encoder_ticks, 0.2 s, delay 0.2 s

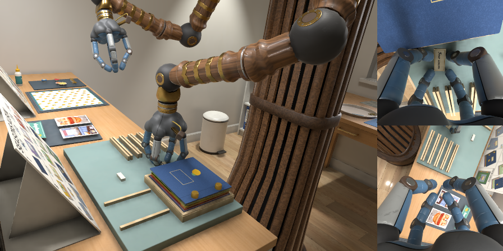R joints 86 25 -69 106 58 -114 26, 525 -375 283, 1 50 -86, 94 -31 -17, 25, tips 0 -23 179, 22 0 179, 0 22 179, -22 0 179. L joints 24 49 -113 86 48 -70 -68, 507 -28 43, 0 0 -100, 83 56 0, 43, tips 0 32 179, 32 0 179, 0 -31 178, -31 0 179. Torso joints 619. Base. Camera 979 675 531, -58 -72 -38, -80 59 10
3027,2333,1264,3258,2713,752,2342,25,0,-23,179,22,0,179,0,22,179,-22,0,179,2317,2610,765,3025,2592,1249,1278,43,0,32,179,32,0,179,0,-31,178,-31,0,179,619,0,0,2048

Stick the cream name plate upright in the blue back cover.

3026,2334,1264,3258,2714,753,2342,25,0,-23,179,22,1,179,0,22,179,-22,1,179,2317,2609,765,3024,2592,1250,1277,29,0,23,179,25,0,179,0,-25,179,-24,0,179,619,0,0,2048
